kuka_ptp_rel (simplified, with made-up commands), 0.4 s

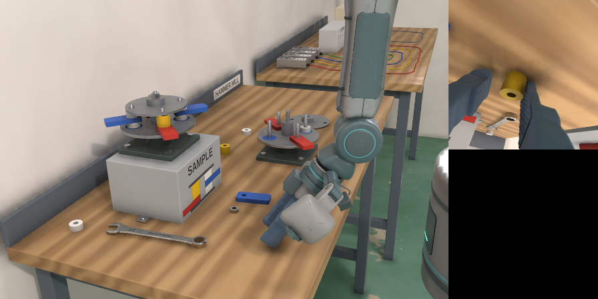R joints -36 35 142 21 -32 -2, 432 237 20, 55 17 -82, -30 96 0, 39. Torso joints 180. Camera 174 982 530, 39 -84 -39, -91 -40 -4

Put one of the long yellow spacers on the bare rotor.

PTP_REL {A1 0.17, A2 0.03, A3 0.08, A4 -0.19, A5 -0.06, A6 0.05}
GRIP(13.4)
